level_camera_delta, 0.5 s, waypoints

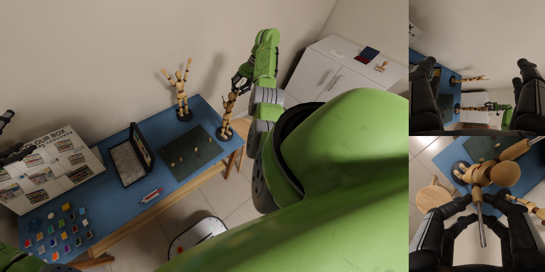R 167 582 648, -33 94 -10, -94 -33 0, 12, tips 18 -13 147, 18 16 147, -18 6 143, -18 -6 143. L -549 395 268, 5 19 98, 31 -94 17, 126, tips 19 74 147, 18 -74 146, -18 -74 147, -18 74 147. Base. Head -33 57. Camera 1642, 0 84 54, 100 0 0

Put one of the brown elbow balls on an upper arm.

R500500500500500500511t500493500i500505500m500512502r500488502 L500500500t500501500m500500500r500500500 B500500500 E501500
